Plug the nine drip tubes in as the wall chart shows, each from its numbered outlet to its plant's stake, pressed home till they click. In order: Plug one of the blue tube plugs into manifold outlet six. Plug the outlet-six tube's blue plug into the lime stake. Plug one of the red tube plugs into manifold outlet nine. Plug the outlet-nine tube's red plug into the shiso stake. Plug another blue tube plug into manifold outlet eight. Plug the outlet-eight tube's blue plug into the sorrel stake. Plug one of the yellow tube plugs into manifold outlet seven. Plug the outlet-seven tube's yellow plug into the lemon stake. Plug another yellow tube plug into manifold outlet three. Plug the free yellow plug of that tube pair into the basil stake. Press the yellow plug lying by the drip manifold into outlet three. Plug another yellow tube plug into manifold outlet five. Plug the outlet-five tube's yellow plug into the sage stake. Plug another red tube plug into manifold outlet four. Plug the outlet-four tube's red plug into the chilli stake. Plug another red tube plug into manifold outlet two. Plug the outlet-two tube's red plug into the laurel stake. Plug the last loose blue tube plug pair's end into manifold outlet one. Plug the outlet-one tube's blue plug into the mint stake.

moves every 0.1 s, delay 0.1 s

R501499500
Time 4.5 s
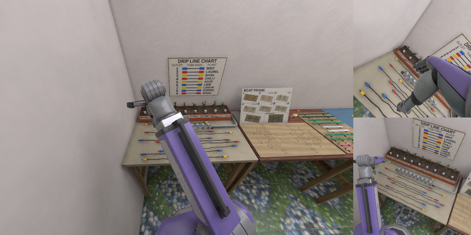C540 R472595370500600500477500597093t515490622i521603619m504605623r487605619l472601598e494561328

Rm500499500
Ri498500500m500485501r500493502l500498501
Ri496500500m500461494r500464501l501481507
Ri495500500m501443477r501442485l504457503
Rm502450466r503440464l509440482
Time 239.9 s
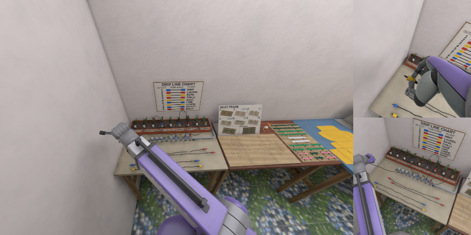C540 R414644369466594497492500600000t518536604i519558604m507532569r492529564l483531557e456603327

Rm500500501
Ri501495497r499500500l501500501
hold
hold
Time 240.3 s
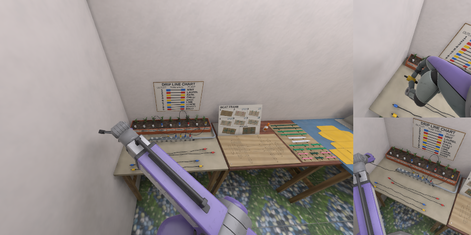C540 R414643369466594497492500600000t518536604i519559604m507532570r492529564l483531557e456601327

hold
hold
hold
R502499500
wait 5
R500492498
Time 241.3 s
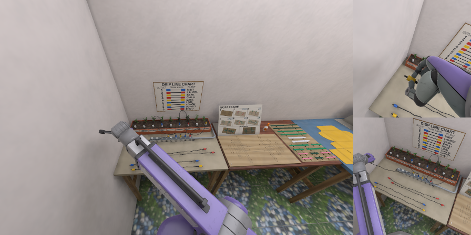C540 R414643369466594497492500600000t518536604i519559604m507532570r492529564l483531557e457601327

R500485497
R500477497
R501473498
R503467499
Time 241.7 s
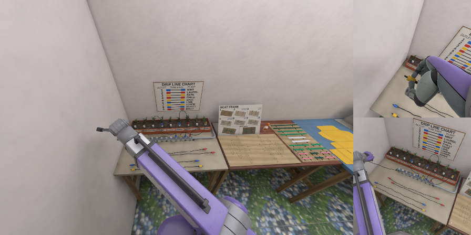C540 R414637368466594497492500600000t518536604i519559604m507532570r492529564l483531557e456598327

R507461501
R513454506
R519451512t499504497i501493496
R526451517t500505497r500500499
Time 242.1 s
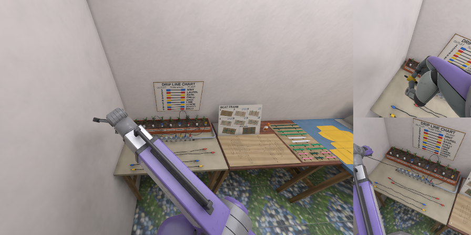C540 R418619370466594497492500600000t518536604i519559604m507532570r492529564l483531557e459582329

R532455521t500506496i502492495
R538460524t500507495i502491495
R542465526t500508495i502490495
R545472527t501509494i502490494
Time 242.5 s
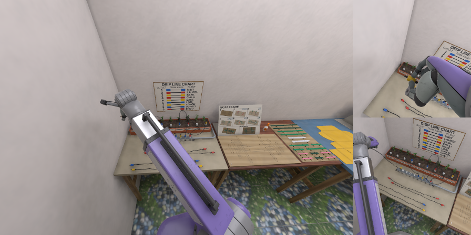C540 R431603379465594497492500600000t517536604i520558604m507532570r492529564l483531557e469569336

R548477528
R550481527m500500499
R552484526i498492495l501500500
R554488524
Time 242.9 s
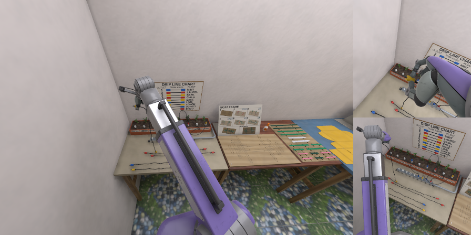C540 R447596389465594497492500600000t518536605i523557603m507532570r492529564l483531557e481564343

R554492523
R556495523
R556496521
R555498519
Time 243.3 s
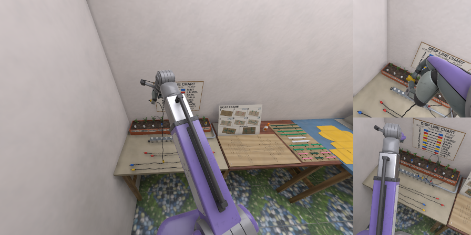C540 R468593398465594497492500600000t518536605i519557603m507532569r492529564l483530557e497561351

R551500516
R543501513
R535501509
R527501506
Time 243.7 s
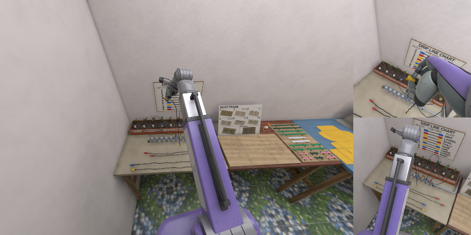C540 R486593404465594497492500600000t518536605i519557603m507532569r492529564l483530557e513561356

R521501504
R516501503
R512500502t500508493i501493497
R507500501t500505495i500496499r500500498
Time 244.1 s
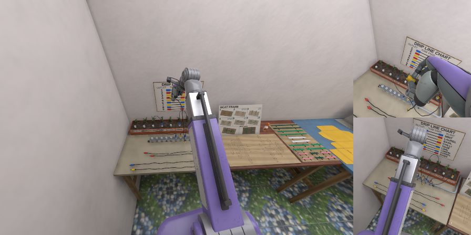C540 R494594406465594498492500600000t518536605i519557603m507532569r492529564l483530557e520561358

Rt500504495i500497499m500500501r499500499
hold
Rl501500501
Ri501496498m500500501
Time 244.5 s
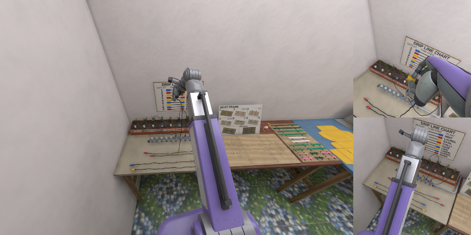C540 R495594406466594498492500600000t518536604i519558604m507532570r492529564l483530557e521562358

hold
hold
hold
hold
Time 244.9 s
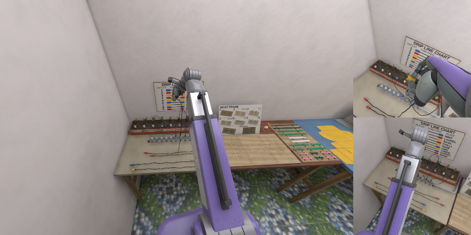C540 R495594406466594498492500600000t518536604i519558604m507532571r492529564l483530557e521562358

hold
hold
hold
hold
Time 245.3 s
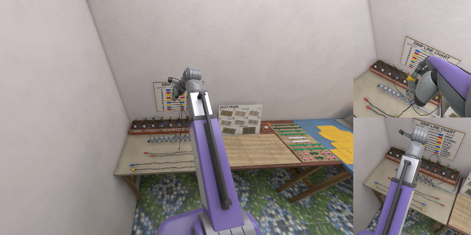C540 R495594406466594498492500600000t518536604i519558604m507532571r492529564l483530557e521562358

hold
hold
hold
hold
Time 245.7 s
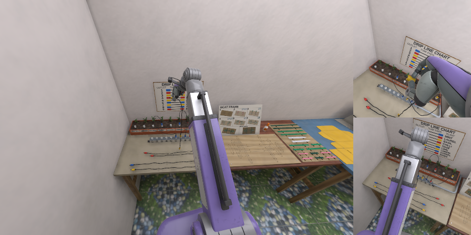C540 R495594406466594498492500600000t518536604i519558604m507532571r492529564l483530557e521562358

hold
hold
hold
hold
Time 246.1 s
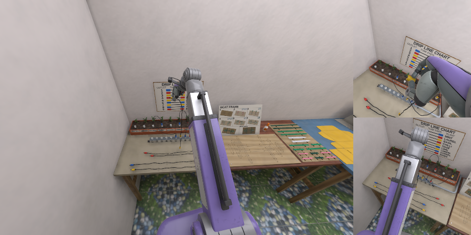C540 R495594406466594498492500600000t518536604i519558604m507532571r492529564l483530557e521562358

hold
hold
hold
hold
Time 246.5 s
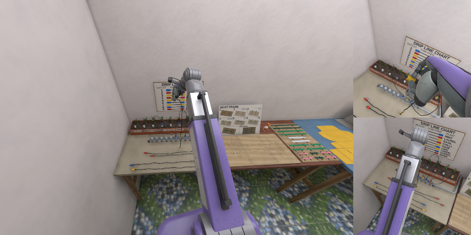C540 R495594406466594498492500600000t518536604i519558604m507532571r492529564l483530557e521562358

hold
hold
hold
hold
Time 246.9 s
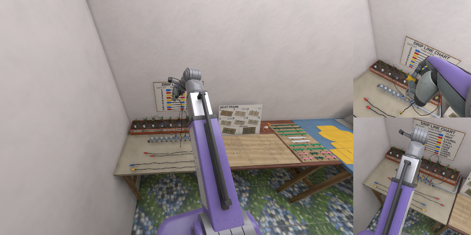C540 R495594406466594498492500600000t518536604i519558604m507532571r492529564l483530557e521562358

hold
hold
hold
hold
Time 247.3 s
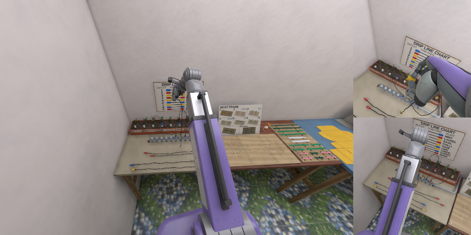C540 R495594406466594498492500600000t518536604i519558604m507532571r492529564l483530557e521562358

hold
hold
hold
hold
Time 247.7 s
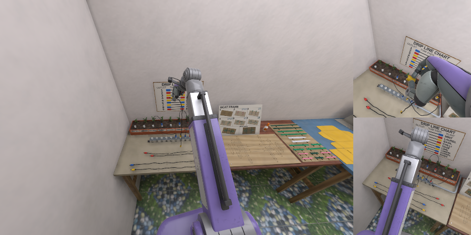C540 R495594406466594498492500600000t518536604i519558604m507532571r492529564l483530557e521562358

hold
hold
hold
hold
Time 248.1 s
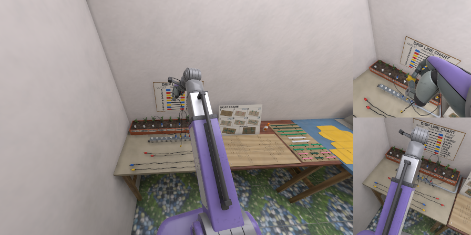C540 R495594406466594498492500600000t518536604i519558604m507532571r492529564l483530557e521562358

hold
hold
hold
hold
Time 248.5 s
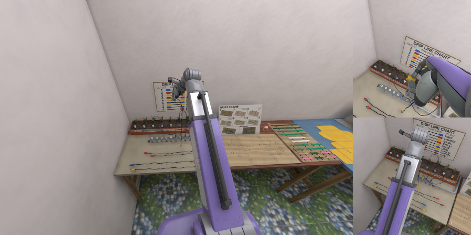C540 R495594406466594498492500600000t518536604i519558604m507532571r492529564l483530557e521562358

hold
hold
hold
hold
R506499500
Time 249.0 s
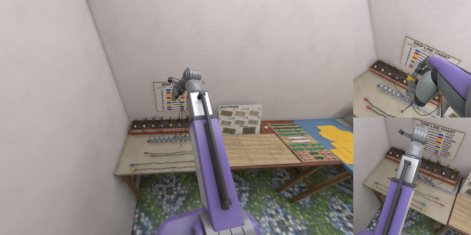C540 R495594406466594498492500600000t518536604i519558604m507532571r492529564l483530557e521562358

R511499501
R515500502
R517500503
R518501502
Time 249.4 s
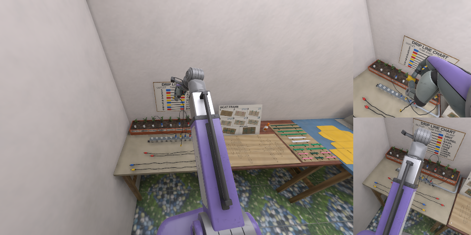C540 R499594407466594498492500600000t518536604i519558604m507532571r492529564l483530557e524562359

R519502502
R516505501
R511507501
R501509500
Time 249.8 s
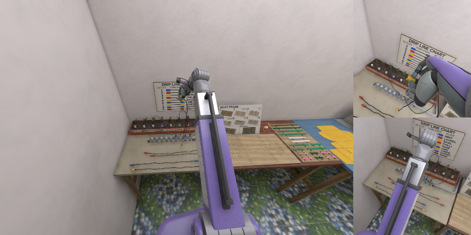C540 R505596407466594498492500600000t518536604i519558604m507532571r492529564l483530557e529562360

R492510500
R483512499
R478514498
R471516497500500499500
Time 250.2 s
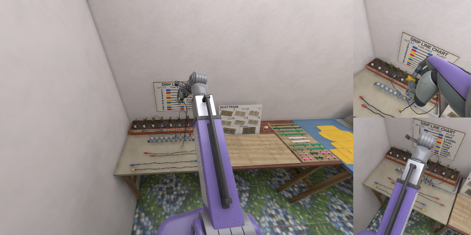C540 R501600408466594498492500600000t518536604i519558604m507532571r492529564l483530557e527566359

R465518498
R456521498500500499500
R451524497500500499500
R448526496t501504497i501495498
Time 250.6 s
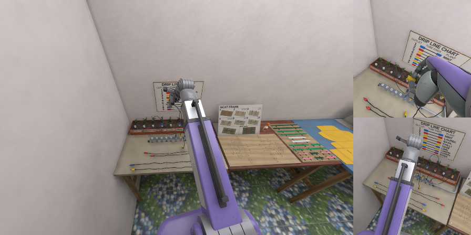C540 R486608407467594497492500600000t518536604i519559604m507532571r492529564l483530557e516572359

R448527497501500499500t501505496i501494497
R448529497501500499500t501506495i501493496m500500499
R450530497500500498500t501507495i501492496
R452533497t501508494i501491495
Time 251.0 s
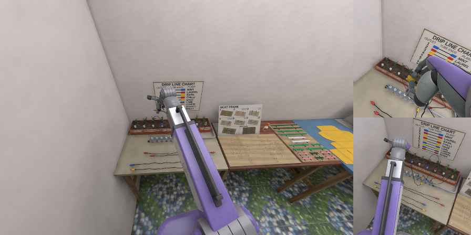C540 R464621406469595497492500600000t518536604i519558604m507532570r492529564l483530557e494583358

R453535498500500499500t501509493
R456538498
R457539498501500499500l501501500
R460541498
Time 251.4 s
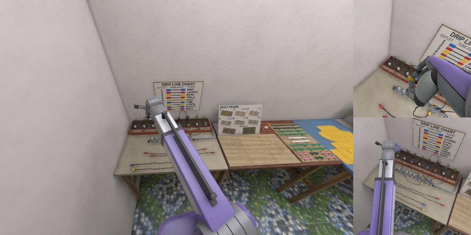C540 R448634405471596497492501600000t518536604i519558604m507532570r492529564l483530557e482591358

R461543498500500499500
R463545499500500499500
R464546499
R466546499501500499500
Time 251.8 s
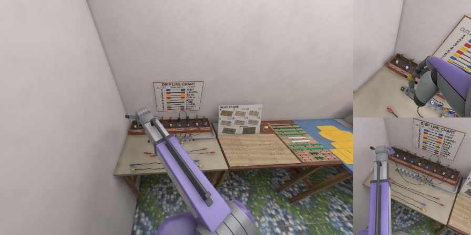C540 R432651405473596497492501600000t518536604i519558604m507532570r492529564l483531557e468605358

R467548498
R468548498500500499500
R469549498500500499500
R471549499
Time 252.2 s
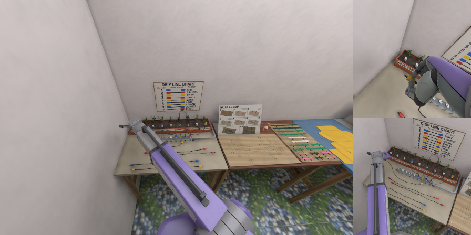C540 R419670405474597497492501600000t518536604i519558604m507532570r492529564l483531556e455620359

R472551499501500499500
R473552498501500499500
R474553498500500498500
R477553498
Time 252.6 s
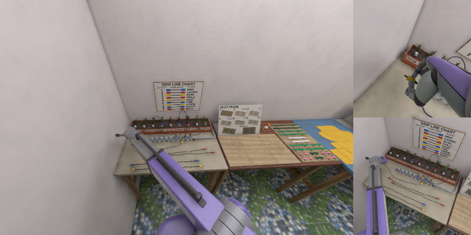C540 R408691404476597498492500600000t518536604i519558604m507532570r492529564l483531556e444637359

R479553499500500499500
R483549499
R487543499501500499500
R491534498
